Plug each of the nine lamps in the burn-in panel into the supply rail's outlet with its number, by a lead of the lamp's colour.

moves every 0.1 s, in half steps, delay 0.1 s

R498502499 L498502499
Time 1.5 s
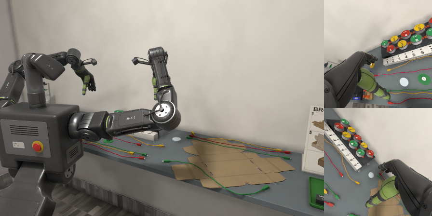C515 R498563535500600500518500598096t515488623i521606624m504606625r487607622l472604602e505566456 L398566580500600499482499402096t515512623i521394624m504394625r487393622l472396602e318537560

R498500499 L497498501
R498490499e496476495 L497490501e502484497
R497478498e497466498 L497478501e502470497
R497468498e497456498 L497468501e502460497
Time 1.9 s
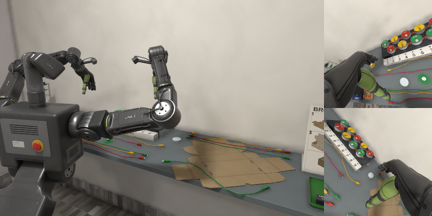C515 R498561535499600500518500598096t515488623i521606624m504606625r487607622l472604602e505564456 L398564580499600499482499402096t515512623i521394624m504394625r487393622l472396602e318536560

R497460501e494444494 L497460501e505454496
R498450499e491432492 L498450499e506450494
R498454499e493440496 L498454499e505452496
R498460499e495446497 L497460498e503454495
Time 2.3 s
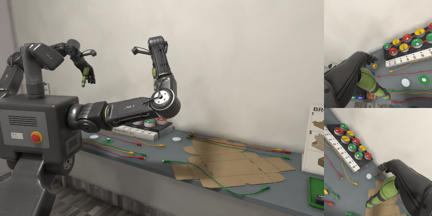C515 R498551535499600500518501598096t515488623i521606624m504606625r487607622l472604602e504554455 L398554580500600499482499402096t515512623i521394624m504394625r487393622l472396602e318527559

R498466499e497452498 L497466501e502456497
R498464499e497452498 L497464501e504456498
R497462498e497450498 L498462499e504456498
R497460498e495448497 L498462499e505454496
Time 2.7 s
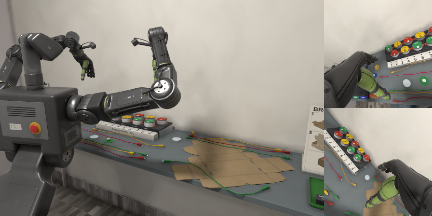C515 R498542535499600500518500598096t515488623i521606624m504606625r487607622l472604602e504545455 L398545580499600499482499402096t515512623i521394624m504394625r487393622l472396602e318518559

R497464498e497450498 L496464500e502456497
R498466499e497452498 L496464500e502456497
R498464499e497452498 L498464499e504456498
R498460499e495448497 L498462499e505454496
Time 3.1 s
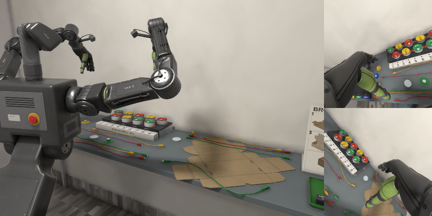C515 R498533535499600500518501598096t515488623i521606624m504606625r487607622l472604602e505536455 L398536580500600499482499402096t515512623i521394624m504394625r487393622l472396602e318509559

R497462498e495448497 L498462499e505454496
R497462498e495448497 L497460498e503454495
R497464498e497452498 L497464498e504456498
R497466498e498456499 L496468500e503456499
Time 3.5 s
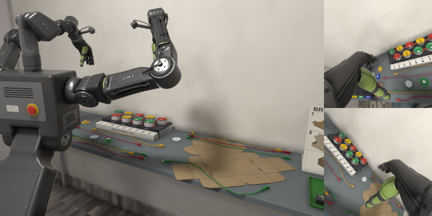C515 R498524535499600500518500598096t515488623i521606624m504606625r487607622l472604602e504527455 L398527580500600499482499402096t515512623i521394624m504394625r487393622l472396602e318500559

R498474496e502464501 L496474500e502458501
R499484497e500474500 L498482499e503470499
L498494499
hold
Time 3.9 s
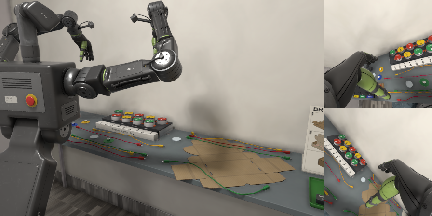C515 R498519535499600500518501598096t515488623i521606624m504606625r487607622l472604602e505521456 L398522580500600499482499402096t515512623i521394624m504394625r487393622l472396602e318492560

hold
hold
hold
hold
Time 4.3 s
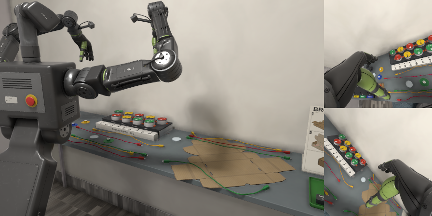C515 R498519535500600500518500598096t515488623i521606624m504606625r487607622l472604602e505521456 L398522580499600499482499402096t515512623i521394624m504394625r487393622l472396602e318492560

L502506508
L514516527503504502500
L527530555505508503500e533524518
R497502498 L537546580507510507500e546544529
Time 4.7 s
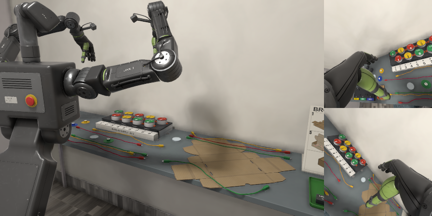C515 R498519535500600500518500598096t515488623i521606624m504606625r487607622l472604602e505521456 L401524584498600501480500402096t515512623i521394624m504394625r487393622l472396602e319493561

L543566600511512512500e557558533
L545588613514514518500e565570531
L541608620517516525500e567584528
L532624615520518529500e572594524
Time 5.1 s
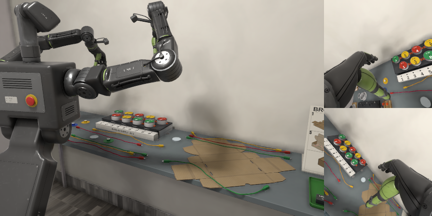C515 R498519535500600500518501598096t515488623i521606624m504606625r487607622l472604602e505521456 L410540608487599509470505405096t515512623i521394624m504394625r487393622l472396602e331507568

L522634601521518534500e569598515
L513636584521518539500e564592503
L506626565517518541500e559586492
L500610545514518537500e549576490
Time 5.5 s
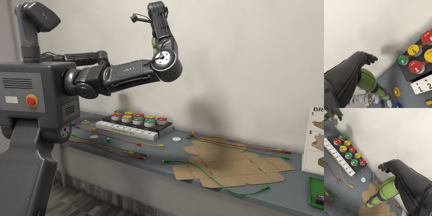C515 R498519535500600500518501598096t515488623i521606624m504606625r487607622l472604602e505521456 L415568630464590525455507411096t515512623i521394624m504394625r487393622l472396602e345528572

Re496488495 L498588529512516534500e539560487
L497564517510512525500e529542488
L497536508506508513500e519524493
L497514501e507506497
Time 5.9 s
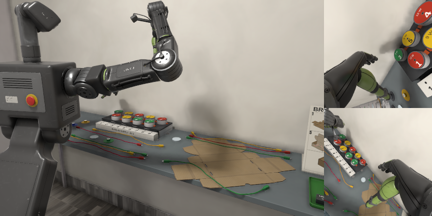C515 R498519535499600500518501598096t515488623i521606624m504606625r487607622l472604602e505521456 L414585637448578536445502417096t515512623i521394624m504394625r487393622l472396602e354543569

hold
L497500498500500500500
hold
hold
R501504498
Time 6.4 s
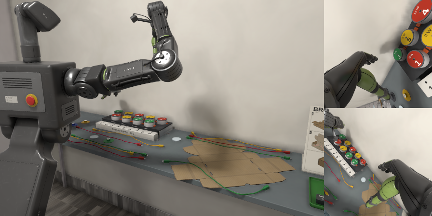C515 R497519535500600500518501598096t515488623i521606624m504606625r487607622l472604602e505521456 L414586637448577537444502417096t515512623i521394624m504394625r487393622l472396602e355545569

R506510501500502500500
R516518505500506500500
R524526510500510500500e500502500
R531534515500512500500e499504497
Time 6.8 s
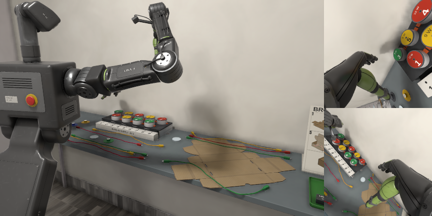C515 R500520536499600500520501598096t515488623i521606624m504606625r487607622l472604602e506523457 L414586637448577537444502417096t515512623i521394624m504394625r487393622l472396602e355545569

R539542517498512499500e502508501
R546552521498514496500e505514508
R548562525498516496500e507522511
R549570528496514495500e507524511
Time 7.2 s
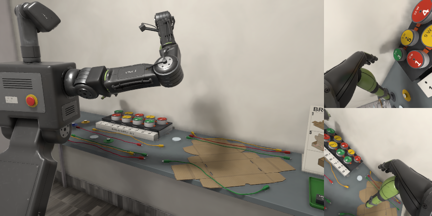C515 R508529541500600498529502596096t515488623i521606624m504606625r487607622l472604602e507527458 L414585637448577537444502417096t515512623i521394624m504394625r487393622l472396602e354545569

R547576530495514492500e508528517
R544582532493514489500e508532524
R540584534492512486500e510534532
R535586538493508484500
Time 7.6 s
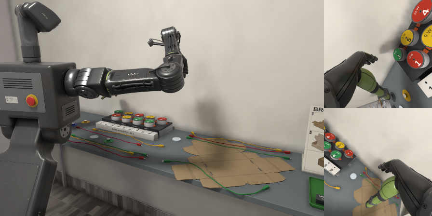C515 R519545549505600494540504592096t515488623i521606624m504606625r487607622l472604602e509532461 L414586637448577537444502417096t515512623i521394624m504394625r487393622l472396602e354545569

R528584541493504481500e508540540
R521582542491502480500e506536544 Le504492500
R516576543492500479500e504528543 Le504494500
R510568544493496474500e503524544 L497502498e504494500
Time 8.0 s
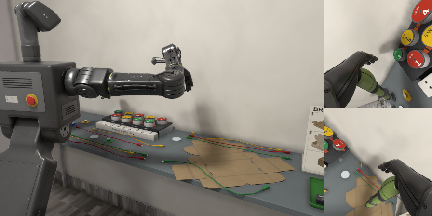C515 R527564558517598486544505590096t515488623i521606624m504606625r487607622l472604602e510540469 L414585637448577537444502417096t515512623i521394624m504394625r487393622l472396602e354545569

R504560543493494474500e503520544
R501554540493492474500e501516540
R499548539494490475500e500508538
R494540539494488475500e498508537
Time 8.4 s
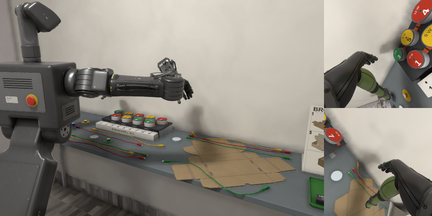C515 R529577568537591482540502592096t515488623i521606624m504606625r487607622l472604602e510544478 L414586637448577537444502417096t515512623i521394624m504394625r487393622l472396602e354544569

R492530535496488476500e498506534
R491526530497490479500e498500529
R492520524497490482500
R493514519498490485500
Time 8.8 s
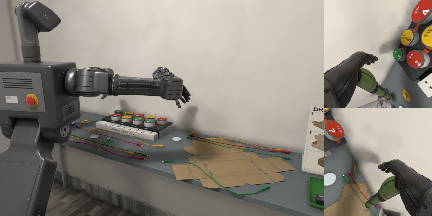C515 R529584577554583483532498595096t515488623i521606624m504606625r487607622l472604602e510545485 L414586637448577536444502417096t515512623i521394624m504394625r487393622l472396602e354545569

R493510515497494489500
R495506508500496493500e499496509
R496504502e500494504
Re500496504
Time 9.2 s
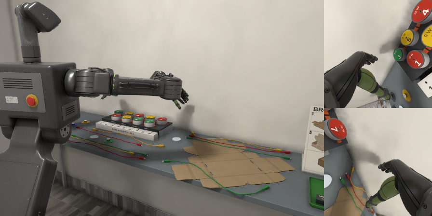C515 R528586580562577485527497596096t515488623i521606624m504606625r487607622l472604602e509546488 L414586637448577537444502417096t515512623i521394624m504394625r487393622l472396602e354544569

hold
hold
hold
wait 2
R495500497
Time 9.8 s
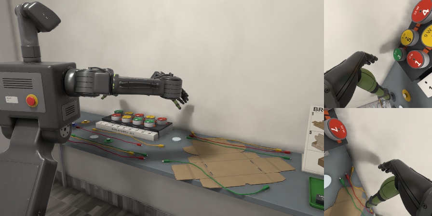C515 R528586581562577486527497596096t515488623i521606624m504606625r487607622l472604602e509546488 L414586637448577537444502417096t515512623i521394624m504394625r487393622l472396602e354545569

hold
hold
hold
B500499500
B499496498
